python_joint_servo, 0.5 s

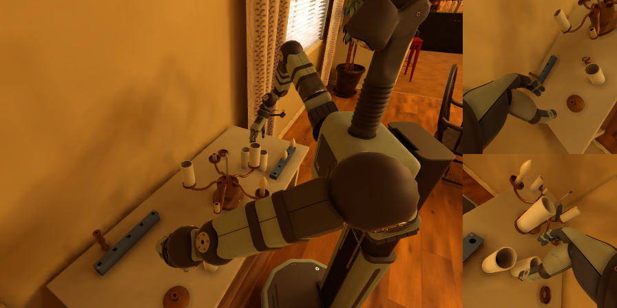R joints 152 44 -65 109 -49 -34 -99, 278 -468 969, -1 1 -100, 65 76 0, 69, tips 13 -1 105, 19 80 105, 6 80 105, -8 34 55. L joints 150 28 2 104 -7 -26 -58, 524 240 1090, -1 1 -100, -71 71 2, 42, tips 13 -12 104, 20 -66 106, 5 -67 106, -8 -34 55. Torso joints 793. Base. Camera 380 552 1642, 3 -80 -60, -100 -2 -2
right.servo_j([2.660, 0.773, -1.136, 1.896, -0.863, -0.595, -1.724])
right.gripper.move(0.069)
right.move_thumb(0.013, -0.001, 0.105)
right.move_index(0.019, 0.080, 0.105)
right.move_middle(0.006, 0.080, 0.105)
right.move_ring(-0.008, 0.034, 0.055)
left.servo_j([2.623, 0.489, 0.028, 1.809, -0.129, -0.449, -1.012])
left.gripper.move(0.042)
left.move_thumb(0.013, -0.012, 0.104)
left.move_index(0.020, -0.066, 0.106)
left.move_middle(0.005, -0.067, 0.106)
left.move_ring(-0.008, -0.034, 0.055)
torso.move(0.793)
base.move(0.000, 0.000, 0.000)

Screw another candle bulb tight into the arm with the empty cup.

right.servo_j([2.504, 0.990, -1.329, 1.715, -1.004, -0.796, -2.181])
right.move_index(0.019, 0.081, 0.105)
right.move_middle(0.005, 0.081, 0.105)
left.servo_j([2.623, 0.489, 0.028, 1.807, -0.129, -0.452, -1.011])
left.move_ring(-0.008, -0.034, 0.056)
torso.move(0.792)
